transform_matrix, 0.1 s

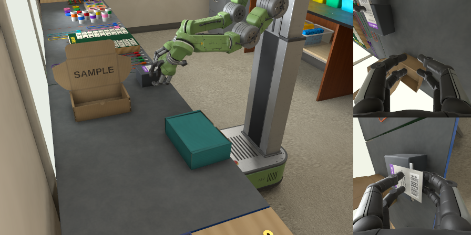R 523 -137 839, 67 1 -75, -75 -1 -67, 34, tips 18 -25 147, 18 25 147, -18 25 147, -18 -25 146. L 623 146 909, 32 -54 -78, -2 82 -57, 22, tips 18 19 147, 18 -19 147, -18 -18 146, -18 19 146. Base. Camera 980 1378 1534, -29 -79 -55, -94 34 0
right matrix: 0.010 -0.745 0.667 0.523 -1.000 -0.006 0.009 -0.137 -0.003 -0.667 -0.745 0.839; gripper: 0.034; thumb: 0.018 -0.025 0.147; index: 0.018 0.025 0.147; middle: -0.018 0.025 0.147; ring: -0.018 -0.025 0.146
left matrix: -0.948 -0.015 0.318 0.623 -0.195 0.819 -0.540 0.146 -0.252 -0.574 -0.779 0.909; gripper: 0.022; thumb: 0.018 0.019 0.147; index: 0.018 -0.019 0.147; middle: -0.018 -0.018 0.146; ring: -0.018 0.019 0.146
base: 0.000 0.000 0.000

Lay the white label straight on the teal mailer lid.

right matrix: 0.010 -0.745 0.667 0.523 -1.000 -0.005 0.010 -0.137 -0.005 -0.667 -0.745 0.839; gripper: 0.033; thumb: 0.018 -0.022 0.147; index: 0.018 0.023 0.147; middle: -0.018 0.023 0.147; ring: -0.018 -0.023 0.146
left matrix: -0.948 -0.015 0.319 0.623 -0.195 0.818 -0.542 0.146 -0.252 -0.576 -0.778 0.910
